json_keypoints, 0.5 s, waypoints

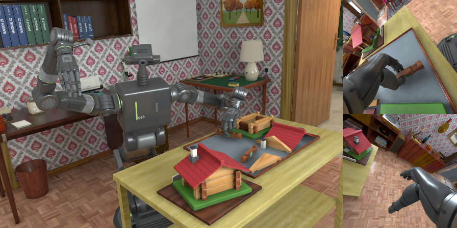R 432 -373 1208, 0 0 -100, 100 0 0, 96, tips 15 -12 123, 21 106 124, 4 106 125, -13 107 122, -28 104 102. L 347 358 843, 0 0 -100, -47 88 0, 13, tips 15 -31 124, 24 -59 126, 6 -59 125, -10 -40 60, -21 -40 55. Base. Camera 1613 -444 1445, -89 34 -31, 38 92 -7
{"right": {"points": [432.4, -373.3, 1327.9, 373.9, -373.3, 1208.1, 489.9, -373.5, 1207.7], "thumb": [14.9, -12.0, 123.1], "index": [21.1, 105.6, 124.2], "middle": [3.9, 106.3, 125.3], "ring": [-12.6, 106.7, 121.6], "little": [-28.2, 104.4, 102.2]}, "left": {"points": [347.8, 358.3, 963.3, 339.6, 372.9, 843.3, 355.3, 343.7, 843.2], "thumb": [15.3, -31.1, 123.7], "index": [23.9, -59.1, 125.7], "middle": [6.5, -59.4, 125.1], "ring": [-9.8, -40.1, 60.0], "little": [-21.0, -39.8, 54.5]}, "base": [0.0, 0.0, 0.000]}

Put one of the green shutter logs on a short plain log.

{"right": {"points": [432.6, -373.7, 1327.7, 374.3, -373.4, 1207.9, 490.3, -373.5, 1207.6]}, "left": {"points": [342.0, 401.5, 1048.6, 338.3, 410.8, 928.6, 346.1, 392.3, 928.6], "thumb": [16.5, -43.5, 119.8], "index": [22.6, -52.4, 123.2], "middle": [6.0, -52.6, 122.1], "ring": [-9.8, -41.1, 57.4], "little": [-21.2, -40.8, 51.7]}, "base": [-0.1, 0.1, 0.000]}
